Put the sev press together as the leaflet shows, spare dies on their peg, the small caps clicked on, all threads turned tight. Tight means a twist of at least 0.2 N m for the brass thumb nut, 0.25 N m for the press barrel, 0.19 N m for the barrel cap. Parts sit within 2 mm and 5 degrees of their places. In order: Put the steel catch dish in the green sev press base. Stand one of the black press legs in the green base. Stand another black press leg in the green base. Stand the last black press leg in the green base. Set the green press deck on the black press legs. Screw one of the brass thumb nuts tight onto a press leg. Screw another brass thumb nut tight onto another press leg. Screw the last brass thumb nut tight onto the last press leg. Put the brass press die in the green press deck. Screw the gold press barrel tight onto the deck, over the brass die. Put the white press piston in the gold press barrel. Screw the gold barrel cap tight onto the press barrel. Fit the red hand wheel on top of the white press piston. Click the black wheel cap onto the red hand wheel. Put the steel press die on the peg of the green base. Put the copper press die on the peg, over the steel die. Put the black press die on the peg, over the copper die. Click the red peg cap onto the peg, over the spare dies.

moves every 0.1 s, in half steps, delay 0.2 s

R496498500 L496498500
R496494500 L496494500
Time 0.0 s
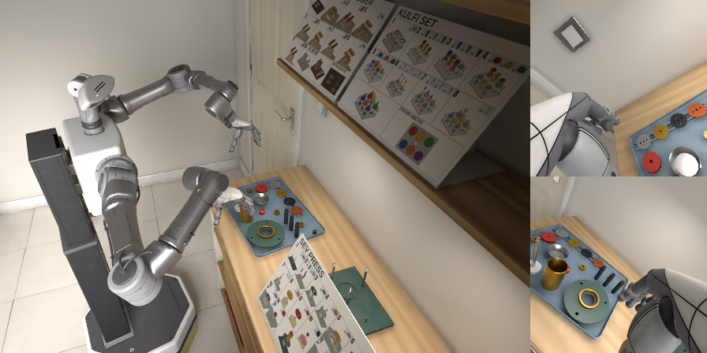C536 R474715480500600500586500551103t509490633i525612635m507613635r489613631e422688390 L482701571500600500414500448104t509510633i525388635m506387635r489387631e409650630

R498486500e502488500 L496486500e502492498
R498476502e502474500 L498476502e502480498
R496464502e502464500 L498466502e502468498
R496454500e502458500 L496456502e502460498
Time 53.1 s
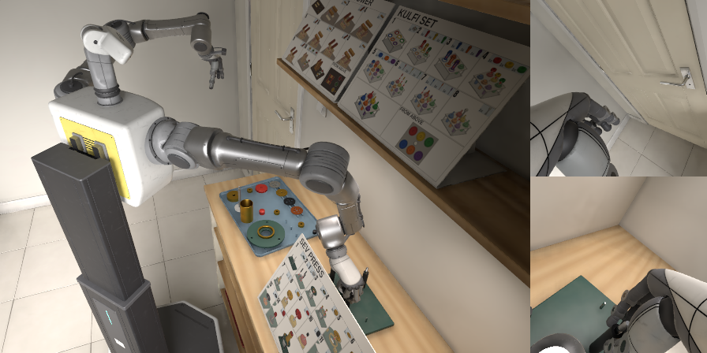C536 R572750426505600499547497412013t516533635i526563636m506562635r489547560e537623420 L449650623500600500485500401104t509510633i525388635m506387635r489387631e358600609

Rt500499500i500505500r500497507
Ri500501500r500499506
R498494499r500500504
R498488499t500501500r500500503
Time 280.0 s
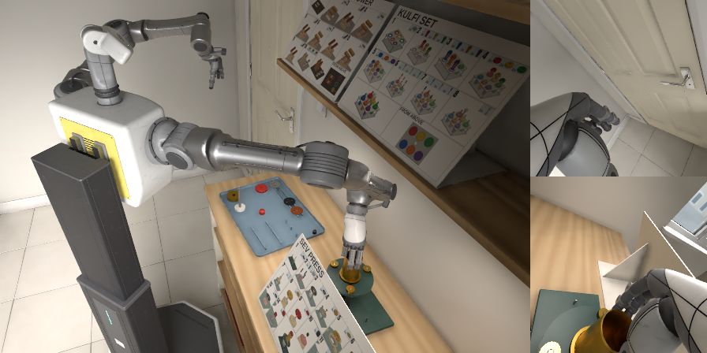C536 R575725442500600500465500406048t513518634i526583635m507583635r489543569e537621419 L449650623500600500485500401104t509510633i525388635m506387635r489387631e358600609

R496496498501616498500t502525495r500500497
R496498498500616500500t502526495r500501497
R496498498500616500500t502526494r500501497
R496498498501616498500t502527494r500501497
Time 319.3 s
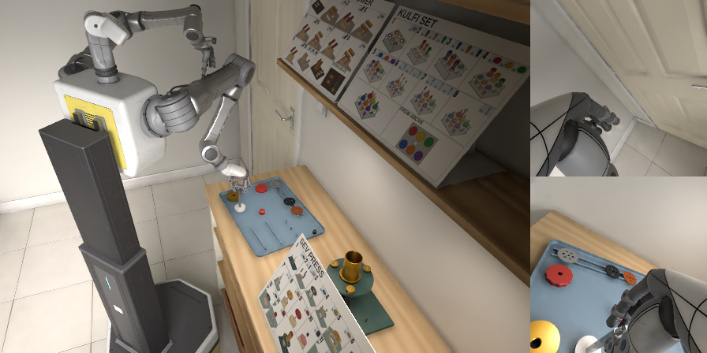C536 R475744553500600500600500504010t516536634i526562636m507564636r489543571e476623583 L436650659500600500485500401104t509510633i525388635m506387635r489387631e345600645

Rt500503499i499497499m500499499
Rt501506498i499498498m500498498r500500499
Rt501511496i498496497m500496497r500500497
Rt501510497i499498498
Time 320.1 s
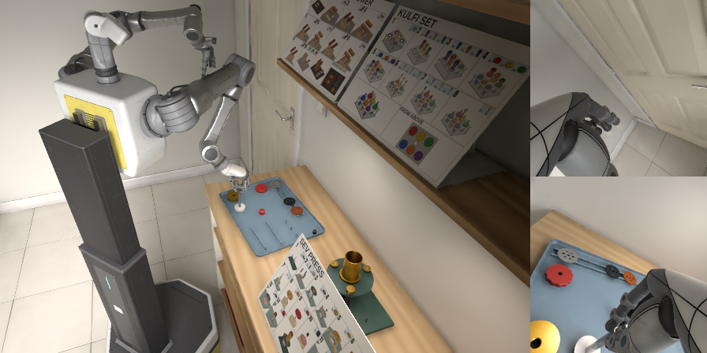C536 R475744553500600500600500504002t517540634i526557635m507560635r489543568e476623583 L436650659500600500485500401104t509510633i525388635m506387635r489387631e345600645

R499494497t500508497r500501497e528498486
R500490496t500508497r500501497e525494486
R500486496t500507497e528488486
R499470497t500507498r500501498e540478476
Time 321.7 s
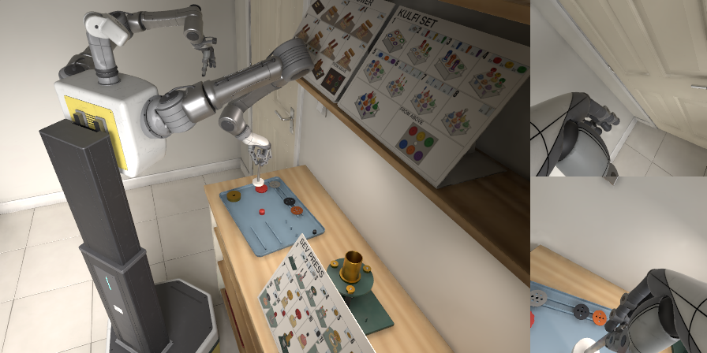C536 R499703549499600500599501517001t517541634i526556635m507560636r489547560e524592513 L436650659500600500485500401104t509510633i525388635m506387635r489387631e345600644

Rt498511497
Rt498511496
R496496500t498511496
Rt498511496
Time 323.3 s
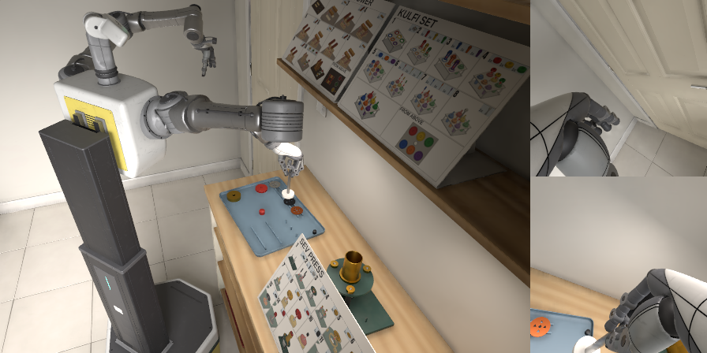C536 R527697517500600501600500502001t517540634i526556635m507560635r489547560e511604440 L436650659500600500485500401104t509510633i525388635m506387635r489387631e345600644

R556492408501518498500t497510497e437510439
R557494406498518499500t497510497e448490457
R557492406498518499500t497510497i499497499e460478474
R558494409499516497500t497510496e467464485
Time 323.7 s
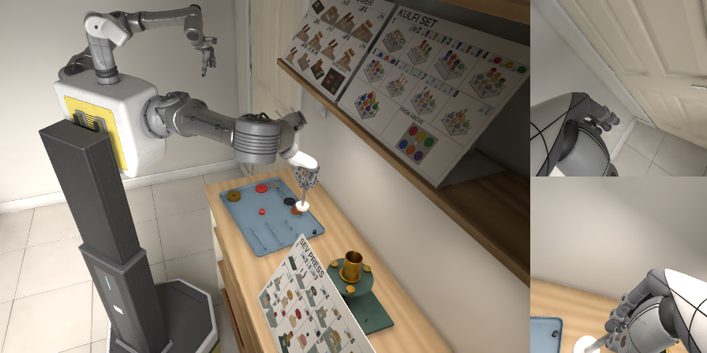C536 R540696498500600500599501490001t517540634i526556635m507560635r489547560e496607423 L436650659500600500485500401104t509510633i525388635m506387635r489387631e345600645

R558494409501516498500t497510496e476468494
R556494408500518500500t497510496e484466500
R556492408501518498500t496510497e489472503
R556492408499516497500t496510497e493484501
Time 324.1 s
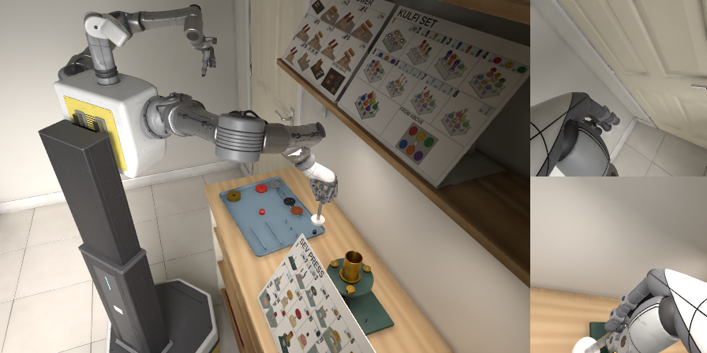C536 R552696479499600500598501478001t517540634i526556635m507560635r489547560e488602419 L436650659500600500485500401104t509510633i525388635m506387635r489387631e345600645

R559492407499516497500t496510497e499496502
R555492409498516499500t496511496i499498499e505492507
R554494411498516499500t496510496e516482517
R544494426499514497500t496510496
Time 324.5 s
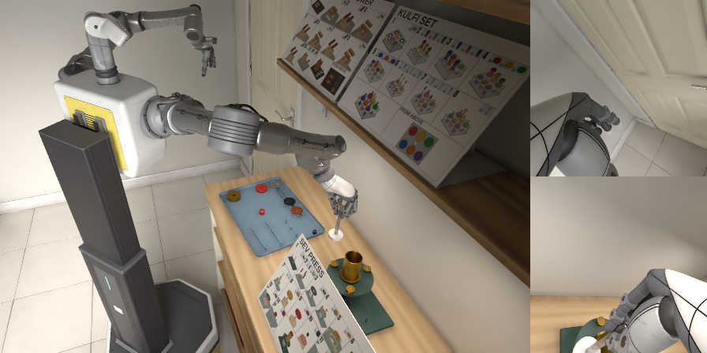C536 R565695460500600500594501467001t517540634i526556635m507559635r489547560e485598419 L436650659500600500485500401104t509510633i525388635m506387635r489387631e345600645

R535494444501512498500t496510497
R518494466t496510497
R504494484t496510497
Rt496510497
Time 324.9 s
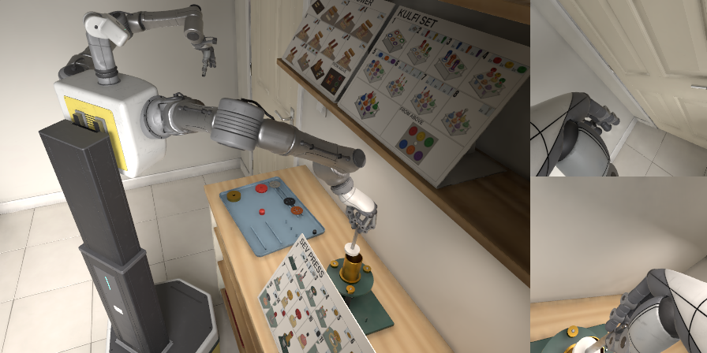C536 R575694445499600500590501457001t517540634i526556635m507559635r489547560e487595421 L436650659500600500485500401104t509510633i525388635m506387635r489387631e345600645

R496496500t496510497
R497498501498500499500t496510496
R497498501t496510496
R496500500499500497500t496510496
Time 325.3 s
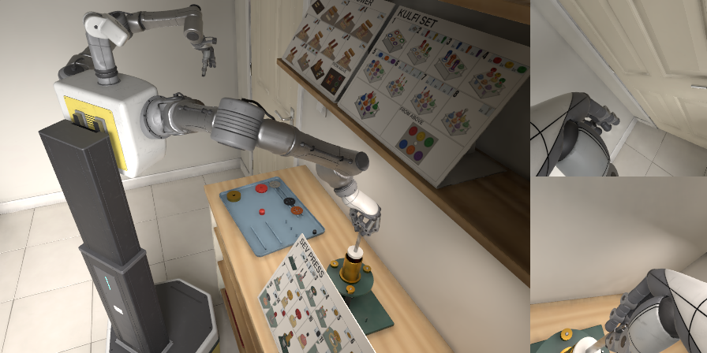C536 R576694443500600500590500457001t517540634i526556635m507559635r489547560e487595421 L436650659500600500485500401104t509510633i525388635m506387635r489387631e345600645

R490502497498500495500t496510497
R487506495497500494500t496510497
R490508497t496510497
R494510499t496510497
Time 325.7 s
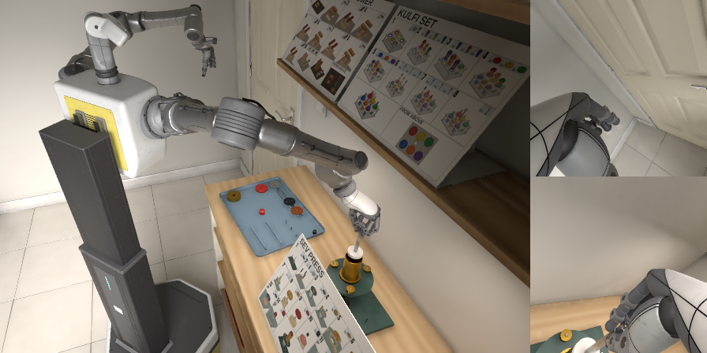C536 R576695443501600499590498457001t517540634i526556635m507559635r489547560e487595421 L436650659500600500485500401104t509510633i525388635m506387635r489387631e345600645

R498512499t496510497
R498510499t496510497
Rt496510497
Rt496510497
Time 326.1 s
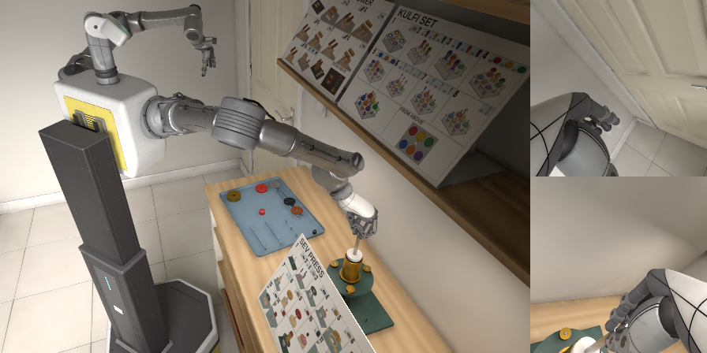C536 R575697443503600498590496457001t517540634i526556635m507559635r489547560e488595422 L436650659500600500485500401104t509510633i525388635m506387635r489387631e345600645

Rt496510496
Rt496510496
Rt496510496
Rt496510497
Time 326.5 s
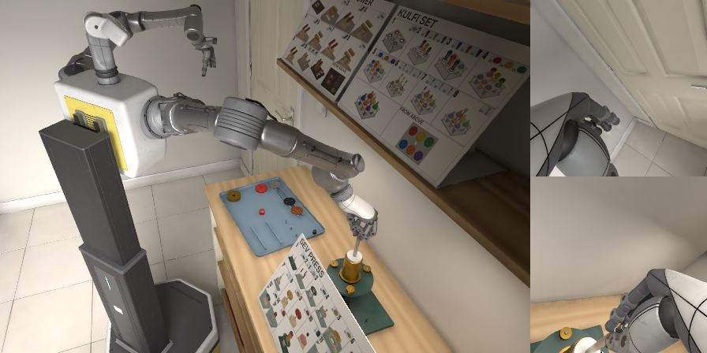C536 R575698443503600498590497457001t517540634i526556635m507559635r489547560e488595422 L436650659500600500485500401104t509510633i525388635m506387635r489387631e345600645

R497514501t496510497
R496536500t496510497e525514513
R496556498t496510497e535520519
R496564498t496510497e543522525
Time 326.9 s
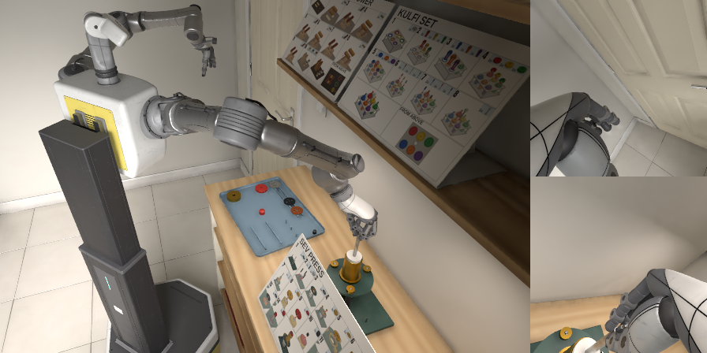C536 R575699443503600498590497457001t517540634i526556635m507559635r489547560e489596422 L436650659500600500485500401104t509510633i525388635m506387635r489387631e345600645

R498562499t496510497e549514535
R496556498t496510497e554506547
R496542500t496510497i499497499e547504543
R496528500t496510496e536502535
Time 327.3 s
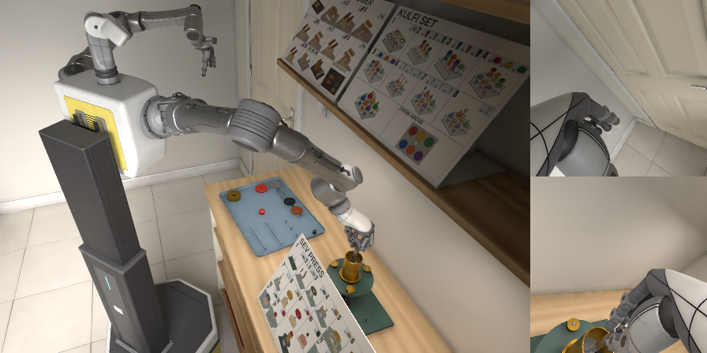C536 R575712443503600498590497457001t517540634i526556635m507559635r489547560e497599427 L436650659500600500485500401104t509510633i525388635m506387635r489387631e345600645

R496512500t496510496m500492496
Rt496510497
Rt496510497
Rt496511497m499492496
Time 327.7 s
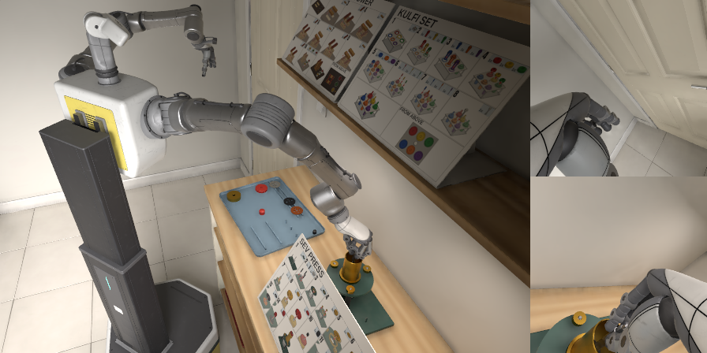C536 R575719443503600498590497457001t517540634i525556635m507559635r489547560e504599433 L436650659500600500485500401104t509510633i525388635m506387635r489387631e345600645

Rt496511496
Rt497507498i500498500m499495498
Rt499501500i500499500m500499500
Rt500499500i500501500m501500500
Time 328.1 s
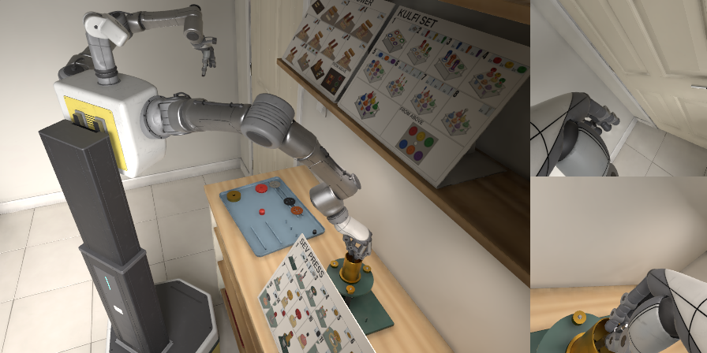C536 R575719443503600498590497457001t517540634i525556635m507559635r489547560e504599433 L436650659500600500485500401104t509510633i525388635m506387635r489387631e345600645

R496498498t500499500m501501500
Ri500502500
Rt500499500m500501500
Rt499496500i500504500m500504500
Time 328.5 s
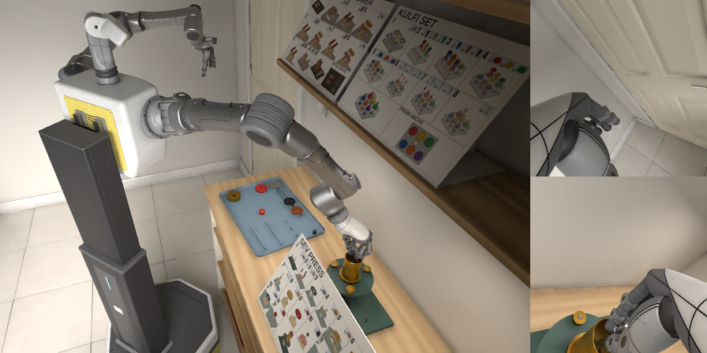C536 R575719443503600498590496457004t517538634i526557636m507561636r489547560e504599433 L436650659500600500485500401104t509510633i525388635m506387635r489387631e345600645

Rt499492499i500511499m500509499r500498504
Rt499492499i500512499m500511499r500499505
Rt499495500i500509500m500506500r500499506
Rt500499501r500499506
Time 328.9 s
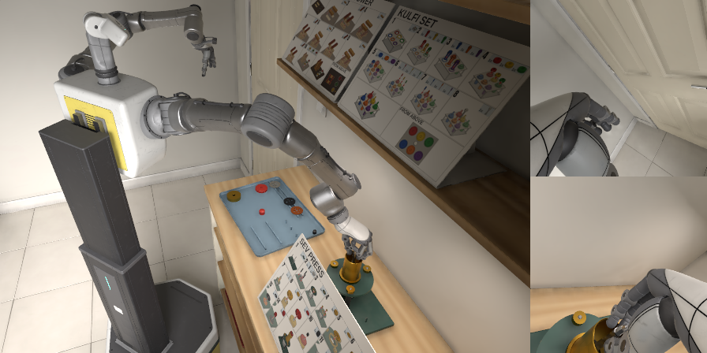C536 R575719443503600498590497457016t516533634i526565635m507567635r489545562e504599433 L436650659500600500485500401104t509510633i525388635m506387635r489387631e345600645

Rr500499505
Rt500501500r500499504
R496492498
R496488498e502494505
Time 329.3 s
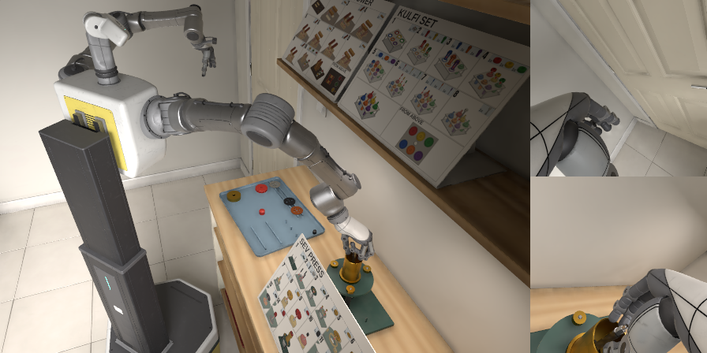C536 R575719443503600498590497457024t515530635i526571635m507571635r489544569e504599433 L436650659500600500485500401104t509510633i525388635m506387635r489387631e345600645

R496480500e498490504
R497478501e497490501
hold
hold
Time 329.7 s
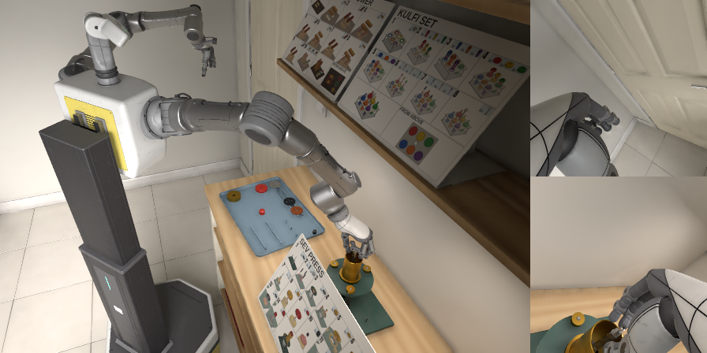C536 R575717443503600498590496457024t515531634i526571635m507571635r489544571e503598433 L436650659500600500485500401104t509510633i525388635m506387635r489387631e345601645

hold
hold
R496482498
R496466500
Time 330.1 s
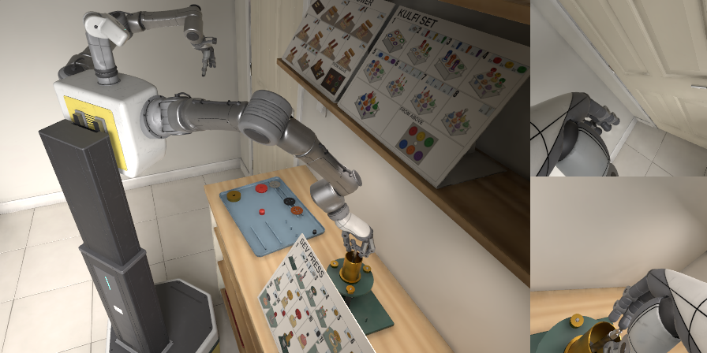C536 R575716443503600498590497457024t515531634i526571635m507571635r489544571e502597433 L436650659500600500485500401104t509510633i525388635m506387635r489387631e345600645

R495460497
R496464500
R498476499
hold
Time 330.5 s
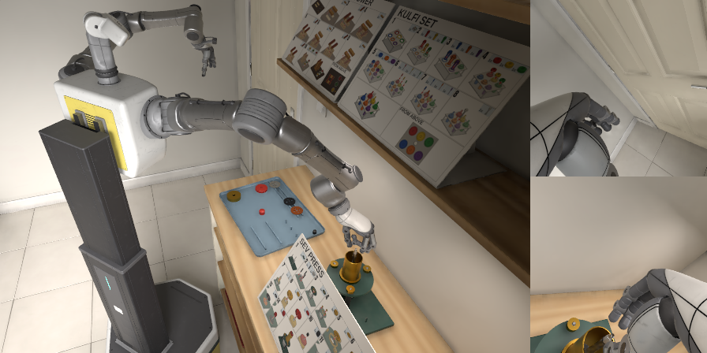C536 R575710442503600498590496457024t515531634i526571635m507571635r489544571e499595430 L436650659500600500485500401104t509510633i525388635m506387635r489387631e345600645

R498498499
hold
hold
L494500499
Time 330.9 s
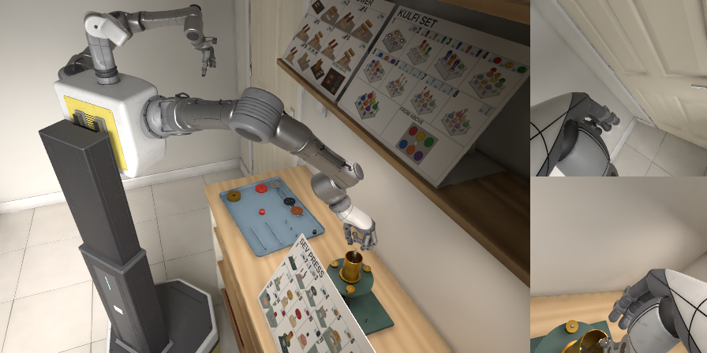C536 R575708443503600498590497457024t515531634i526571635m507571635r489544571e497594430 L436650659500600500485500401104t509510633i525388635m506387635r489387631e345600645

Re498508499 L494504499e504510500
Re495512497 L496510498e504516500
Re491516495 L496516498e505520498
Re489516494 L498520499e504522500
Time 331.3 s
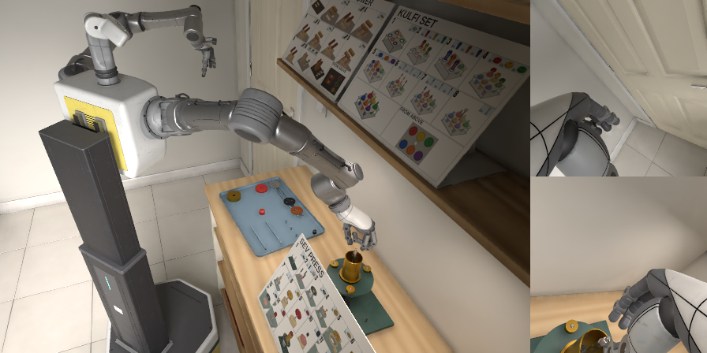C536 R575708443503600498590496457024t515531634i526571635m507571635r489544571e497594429 L436651659500600500485500401104t509510633i525388635m506387635r489387631e345601645

Re486520492 L496526500e504528500
Re484522492 L496528498e504532500
R496496500e482526491 L496532498e504536500
Re482528491 L496536498e504540500
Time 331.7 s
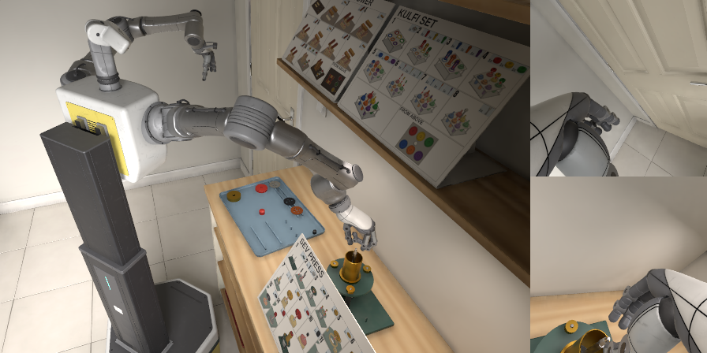C536 R575708443503600498590496457024t515531634i526571635m507571635r489544571e494598427 L436656659500600500485500401104t509510633i525388635m506387635r489387631e345605645

Re481530490 L496540500e504544500
Re481532492 L496542500e504544500
Re481534492 L496542500e504544500
Re481534492 L496544498e504546500
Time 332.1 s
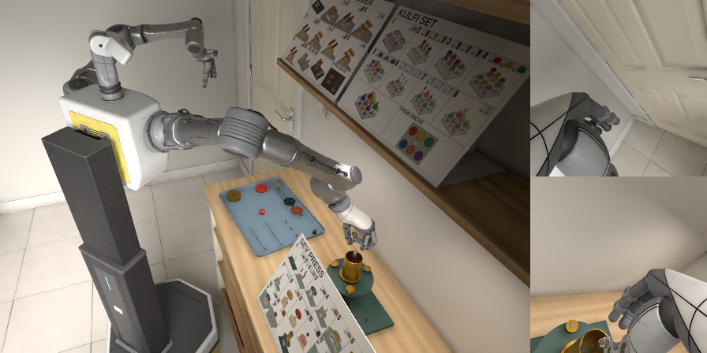C536 R575708443503600498590496457024t515531634i526571635m507571635r489544571e489603425 L436664659500600500485500401104t509510633i525388635m506387635r489387631e345613645

Re481534492 L496544498e504546500
Re483534493 L496544498e504546500
Re485534494 L496544498e504546500
Re487534495 L498544499e504544500
